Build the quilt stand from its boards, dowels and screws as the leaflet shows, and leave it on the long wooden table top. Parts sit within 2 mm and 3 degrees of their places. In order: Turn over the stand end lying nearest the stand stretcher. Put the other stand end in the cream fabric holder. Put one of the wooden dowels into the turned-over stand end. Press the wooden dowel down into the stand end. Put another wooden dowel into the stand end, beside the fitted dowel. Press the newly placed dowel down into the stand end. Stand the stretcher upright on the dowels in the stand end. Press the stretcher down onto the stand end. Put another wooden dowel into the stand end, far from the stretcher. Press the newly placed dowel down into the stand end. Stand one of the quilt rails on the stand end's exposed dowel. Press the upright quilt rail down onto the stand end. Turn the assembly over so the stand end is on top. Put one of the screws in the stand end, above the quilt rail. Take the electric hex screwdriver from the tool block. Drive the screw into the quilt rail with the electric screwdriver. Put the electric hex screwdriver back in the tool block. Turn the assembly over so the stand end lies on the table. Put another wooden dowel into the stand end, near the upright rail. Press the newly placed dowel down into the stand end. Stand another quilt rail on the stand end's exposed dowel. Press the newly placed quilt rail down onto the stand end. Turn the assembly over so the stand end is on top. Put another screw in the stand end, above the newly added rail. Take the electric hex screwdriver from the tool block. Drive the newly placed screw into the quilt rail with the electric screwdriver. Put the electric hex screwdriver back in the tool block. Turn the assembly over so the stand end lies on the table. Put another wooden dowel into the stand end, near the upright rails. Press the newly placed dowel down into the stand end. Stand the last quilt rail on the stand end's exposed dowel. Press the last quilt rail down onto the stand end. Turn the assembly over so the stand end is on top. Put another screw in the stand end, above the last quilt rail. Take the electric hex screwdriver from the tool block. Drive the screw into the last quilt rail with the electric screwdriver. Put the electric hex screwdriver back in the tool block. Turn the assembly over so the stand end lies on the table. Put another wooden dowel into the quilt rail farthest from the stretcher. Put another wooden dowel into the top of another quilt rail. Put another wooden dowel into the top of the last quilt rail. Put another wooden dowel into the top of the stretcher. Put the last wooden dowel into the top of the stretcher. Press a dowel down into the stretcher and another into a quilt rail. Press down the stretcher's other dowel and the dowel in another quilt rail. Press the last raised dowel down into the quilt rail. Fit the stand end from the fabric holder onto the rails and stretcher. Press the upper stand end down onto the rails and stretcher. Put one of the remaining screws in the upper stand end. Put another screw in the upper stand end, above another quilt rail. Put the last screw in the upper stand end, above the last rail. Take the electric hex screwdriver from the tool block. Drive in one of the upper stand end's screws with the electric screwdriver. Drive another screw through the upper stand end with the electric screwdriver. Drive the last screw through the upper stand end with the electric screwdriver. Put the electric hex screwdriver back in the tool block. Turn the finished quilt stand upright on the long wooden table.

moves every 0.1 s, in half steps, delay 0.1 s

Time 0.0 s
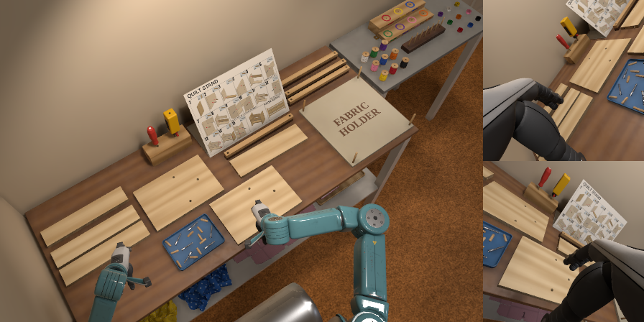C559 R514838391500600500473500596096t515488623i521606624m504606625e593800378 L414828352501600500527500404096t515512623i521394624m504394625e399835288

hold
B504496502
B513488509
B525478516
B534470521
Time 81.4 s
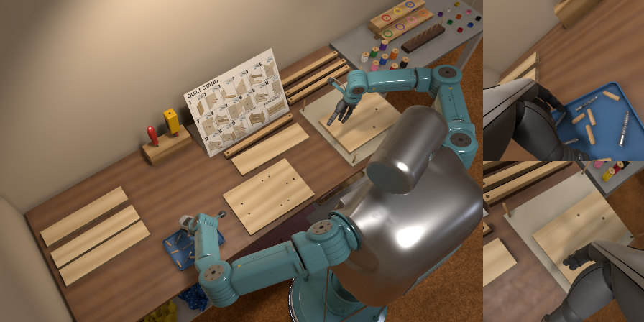C559 R588846502456581461556559559096t515488623i521604625m504607625e667783495 L455879399510599489579485440049t515497625i515409625m506456574e486789330

L504504494497514490500
L502502498498508496500
hold
hold
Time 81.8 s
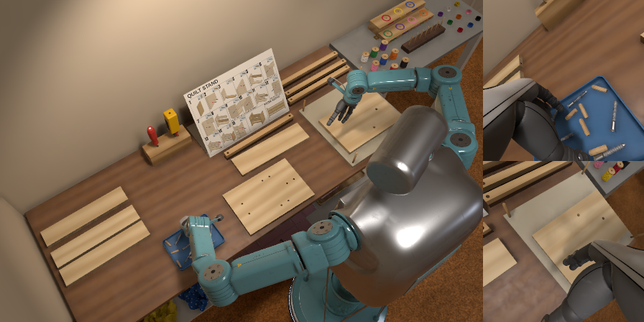C559 R588846502456581461556559559096t515488623i521604625m504607625e667783495 L456880399515598486571479433049t515497625i515409625m506456574e486789330

hold
L500510500500498500500
L500520502
L500520502500498500500
L500516502500498500500
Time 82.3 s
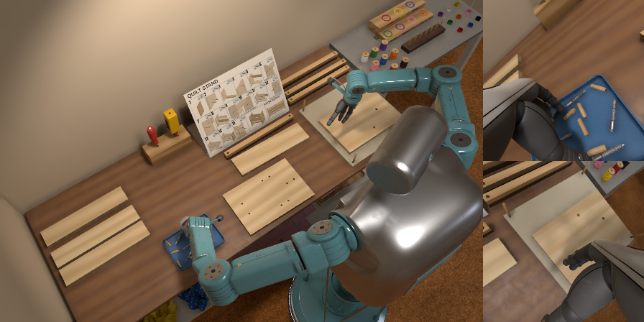C559 R588846502456581461556558559096t515488623i521604625m504607625e667783495 L456883399515598486572479434049t515497625i515409625m506456574e486791332

L498512500
L500512500
hold
L504502496
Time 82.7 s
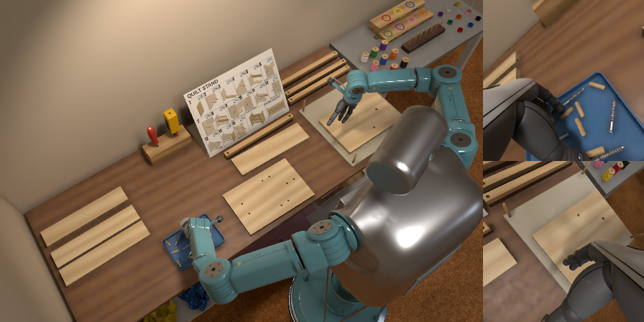C559 R588846502456581461556559559096t515488623i521604625m504607625e667783495 L456885399516598486573479434049t515497625i515409625m506456574e486792333

L509500493
L513500487
L515500485
L515500485
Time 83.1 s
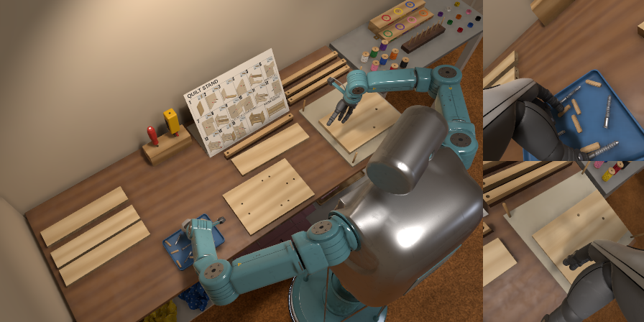C559 R588846502456581461556559559096t515488623i521604625m504607625e667783495 L458885397515598486573479434049t515497625i515409625m506456574e487791330

L511498491
L504492498
L498482502
L498470502
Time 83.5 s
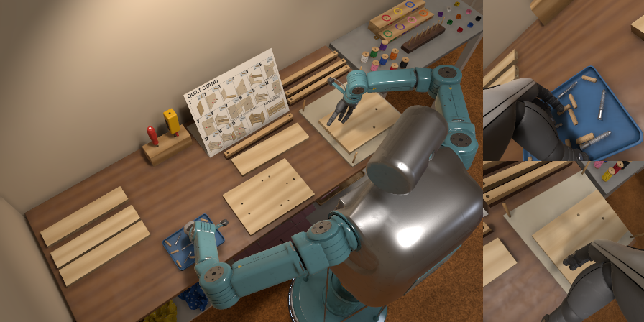C559 R588846502456581461556559559096t515488623i521604625m504607625e667783495 L459883396515598486573479435049t515497625i515409625m506456574e487790329

L498464502
L498464502
L498476502
hold
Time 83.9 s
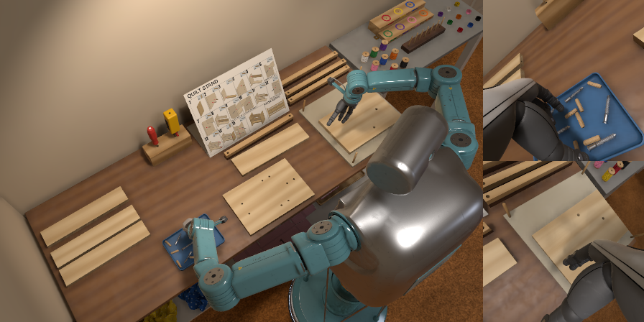C559 R588846502456581461556559559096t515488623i521604625m504607625e667783495 L459877396515598486573479434049t515497625i515409625m506456574e487787327

hold
L500500500
hold
L496506504502502502500t500497497i500505493
L483516509507506509500t500492490i500511484
L473528512515510513500t501488483i501511483e499510508
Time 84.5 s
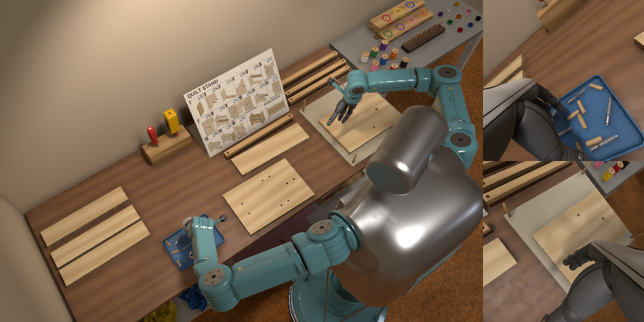C559 R588846502456581461556559559096t515488623i521604625m504607625e667783495 L458877397514598487572481433044t515495623i515414622m506456574e487787327

L466536517519512518500i501509489e499516514
L468534517517512515500t501490491i502510497
L477528512513510511500t500490497i501510500
L485514507507506509500t501490499i502512500
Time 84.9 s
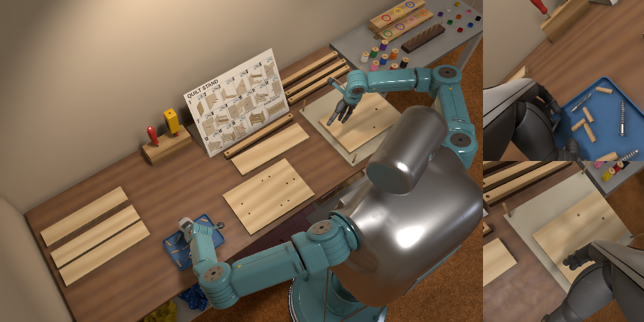C559 R588846502456581461556559559096t515488623i521604625m504607625e667783495 L451884400503600497568496426024t517481607i517428608m506456574e487791330

L494506501504502504500t501491499i501506499
Li501505500
L500500500t500496500i500502500
Lt499504499i500503499m500500499
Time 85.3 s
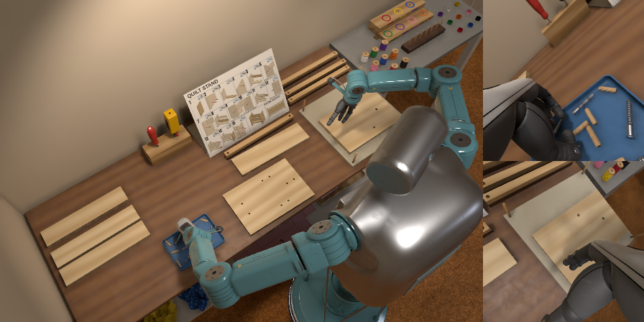C559 R588846502456581461556559559096t515488623i521604625m504607625e667783495 L450886401500600500566500425009t518471606i518437608m506456574e487792330

Lt500495497i501510495m500500497
Lt501498500i499500500m499500500
Lt501498501i500498501m500500501
hold
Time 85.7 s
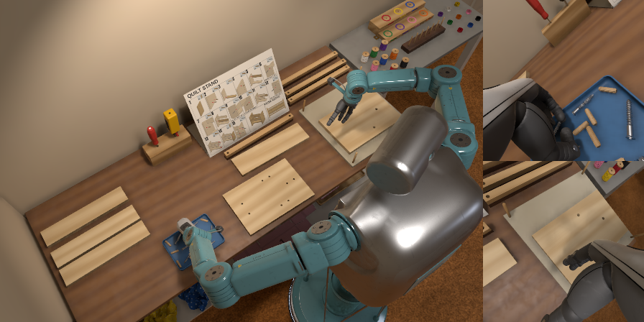C559 R588846502456581461556559559096t515488623i521604625m504607625e667783495 L450885401500600500567500425004t518468605i518441606m506457573e487792330

Lt500500501
Lt500499500
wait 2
L500514500
L500530500
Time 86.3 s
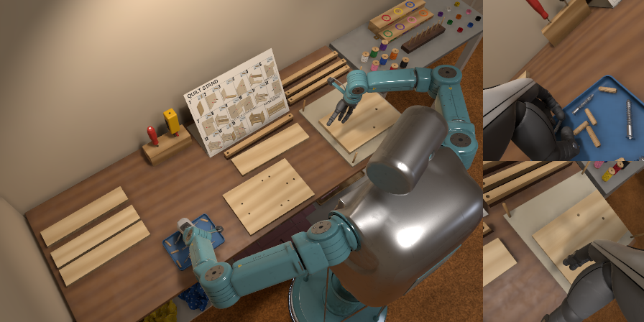C559 R588846502456581461556559559096t515488623i521604625m504607625e667783495 L450886401500600500567500425006t518468606i518439607m506456574e487793330

L500534502
L498530502
L500522500
L500514500
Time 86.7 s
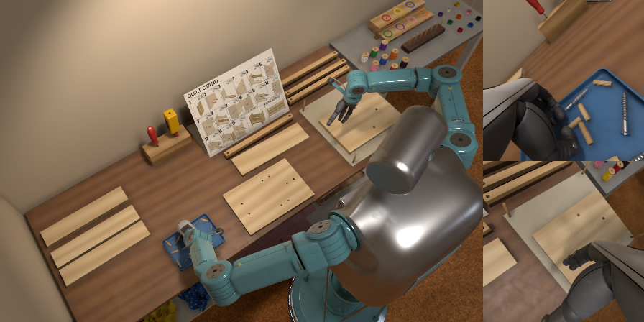C559 R588846502456581461556559559096t515488623i521604625m504607625e667783495 L450893401500600500567500425006t518468606i518439607m506456574e488797333

hold
hold
hold
L500502498
hold
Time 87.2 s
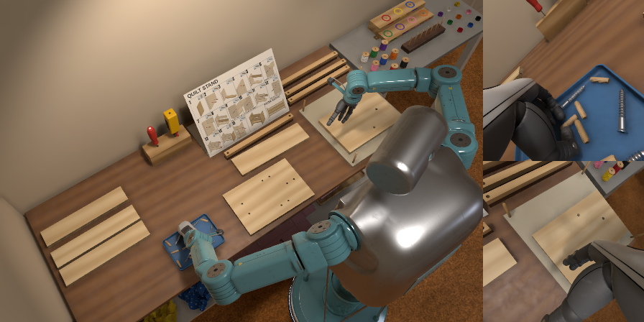C559 R588846502456581461556559559096t515488623i521604625m504607625e667783495 L450893401500600500567500425006t518468606i518439607m506456574e488797333

L500502500
L500502502
hold
L500502500i499499501
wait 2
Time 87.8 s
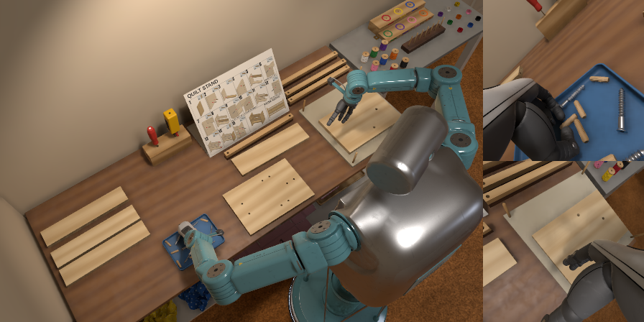C559 R588846502456581461556559559096t515488623i521604625m504607625e667783495 L450894401500600500567500425005t518468606i518439607m506456574e488798333

Lt500499500i500500501
Lt500495500i501504501
hold
Li501505500
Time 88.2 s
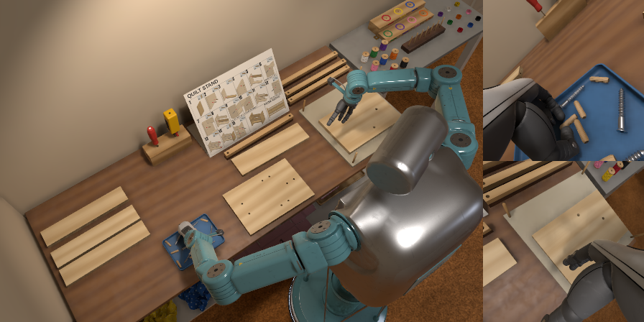C559 R588846502456581461556559559096t515488623i521604625m504607625e667783495 L450894401500600500567500425002t518465606i519440608m506456574e488798333

Li500505500
Li500505500
Lt500503500i499500500
Lt500500498i500501498m500500498
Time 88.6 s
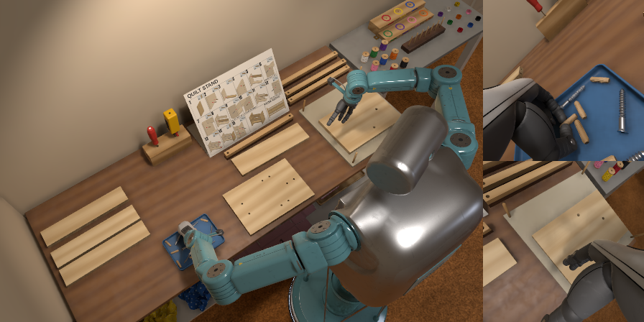C559 R588846502456581461556559559096t515488623i521604625m504607625e667783495 L450894401500600501567500425000t518464607i519445608m506456574e488798333

Lt500498498m500500497
Li500503499m500500497
Lm500500497
Lm500500497
